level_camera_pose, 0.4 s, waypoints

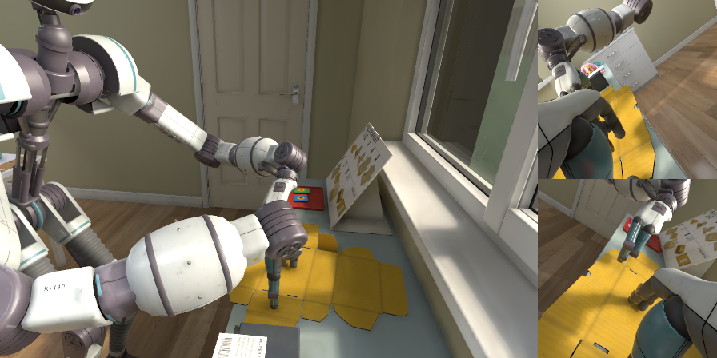R 38 526 622, 2 100 2, 26 -3 96, 119, tips 22 -13 150, 30 130 154, 5 130 154. L 19 528 829, -3 98 -19, 23 20 95, 39, tips 22 -17 143, 23 -98 144, 8 -54 93. Base. Camera 1346, 1 39 92, 100 -1 0
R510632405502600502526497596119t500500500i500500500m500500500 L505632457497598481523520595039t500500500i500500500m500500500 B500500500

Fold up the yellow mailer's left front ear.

R510637405500600500527500596108t502505501m499499502 L505628456496598479523521595036t501497499i500499500
